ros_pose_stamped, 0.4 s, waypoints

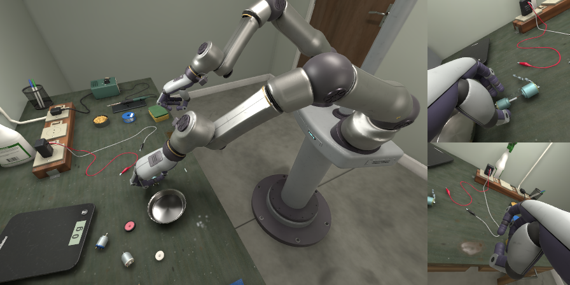R 703 9 98, 14 9 -99, 99 -2 13, 0, tips 18 36 113, 25 67 114, 6 36 98, -11 31 88. L 760 275 25, 14 -16 -98, -93 -35 -8, 38, tips 17 -24 137, 25 -79 138, 5 -79 138, -11 -31 89. Camera 593 657 524, -5 -73 -68, -100 8 0
right_pose: {position: {x: 0.7030, y: 0.0095, z: 0.0976}, orientation: {x: 0.710, y: 0.699, z: 0.079, w: 0.017}}
right_gripper: {position: 0.0000}
right_thumb: {thumb_x: 0.0175, thumb_y: 0.0358, thumb_z: 0.1129}
right_index: {index_x: 0.0245, index_y: 0.0667, index_z: 0.1144}
right_middle: {middle_x: 0.0055, middle_y: 0.0364, middle_z: 0.0983}
right_ring: {ring_x: -0.0109, ring_y: 0.0309, ring_z: 0.0877}
left_pose: {position: {x: 0.7596, y: 0.2755, z: 0.0248}, orientation: {x: 0.815, y: -0.570, z: 0.104, w: 0.025}}
left_gripper: {position: 0.0379}
left_thumb: {thumb_x: 0.0166, thumb_y: -0.0244, thumb_z: 0.1371}
left_index: {index_x: 0.0250, index_y: -0.0789, index_z: 0.1379}
left_middle: {middle_x: 0.0055, middle_y: -0.0788, middle_z: 0.1378}
left_ring: {ring_x: -0.0109, ring_y: -0.0307, ring_z: 0.0886}

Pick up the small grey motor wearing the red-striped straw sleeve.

right_pose: {position: {x: 0.7030, y: 0.0094, z: 0.0976}, orientation: {x: 0.710, y: 0.699, z: 0.079, w: 0.017}}
right_gripper: {position: 0.0004}
right_thumb: {thumb_x: 0.0175, thumb_y: 0.0356, thumb_z: 0.1130}
right_index: {index_x: 0.0251, index_y: 0.0668, index_z: 0.1145}
right_middle: {middle_x: 0.0055, middle_y: 0.0362, middle_z: 0.0982}
right_ring: {ring_x: -0.0109, ring_y: 0.0310, ring_z: 0.0879}
left_pose: {position: {x: 0.7595, y: 0.2753, z: 0.0137}, orientation: {x: 0.812, y: -0.574, z: 0.104, w: 0.025}}
left_thumb: {thumb_x: 0.0166, thumb_y: -0.0251, thumb_z: 0.1366}
left_index: {index_x: 0.0245, index_y: -0.0791, index_z: 0.1384}
left_middle: {middle_x: 0.0055, middle_y: -0.0788, middle_z: 0.1377}
left_ring: {ring_x: -0.0109, ring_y: -0.0305, ring_z: 0.0882}
